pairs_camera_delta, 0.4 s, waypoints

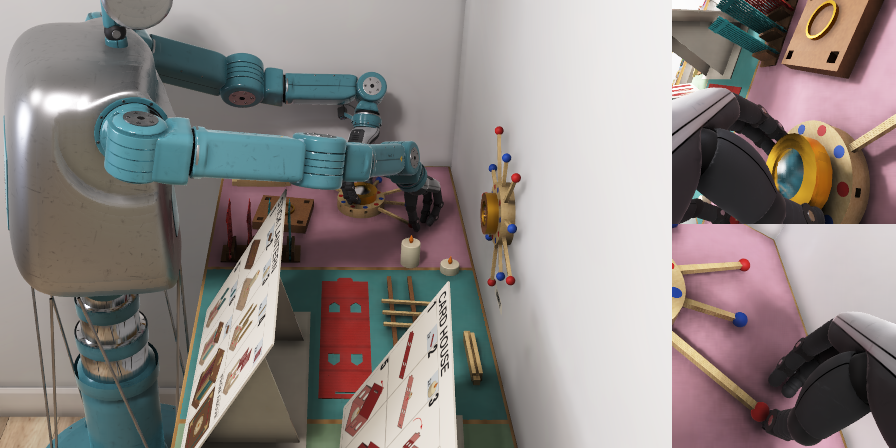R 179 -6 2013, -1 85 52, 68 -38 63, 21, tips 9 28 124, 21 64 126, 4 64 125. L 54 -73 2079, 21 89 40, 47 -45 76, 63, tips 15 -7 124, 21 -85 125, 4 -85 125. Base. Camera 1067, 1 -85 -52

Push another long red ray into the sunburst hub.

R: position x=-11 y=-6 z=+11 rotation rx=+0.2 ry=-0.1 rz=+0.3 grip=-2 thumb thumb_x=+13 thumb_y=+2 thumb_z=+0 index index_x=+0 index_y=+0 index_z=+0 | L: position x=+0 y=+7 z=+5 rotation rx=+0.5 ry=+0.0 rz=+0.0 grip=-14 thumb thumb_x=+0 thumb_y=-22 thumb_z=-2 index index_x=-1 index_y=+15 index_z=-1 middle middle_x=+1 middle_y=+8 middle_z=-1 | base forward=+0 left=+0 turn_left=+0.0
